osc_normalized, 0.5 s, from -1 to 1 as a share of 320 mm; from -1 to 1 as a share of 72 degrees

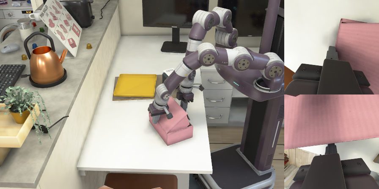R 397 -14 93, 13 6 -99, 5 -100 -6, 0. L 566 -15 77, 15 -26 -96, -99 -5 -14, 0. Base. Camera 1055 1250 1164, -27 -79 -56, -93 35 -5

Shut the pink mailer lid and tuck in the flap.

[0.019, -0.003, 0.003, 0.013, -0.041, -0.001, 1.00, 0.004, -0.003, 0.007, 0.003, -0.085, 0.000, 1.00, 0.000, 0.000, 0.000]
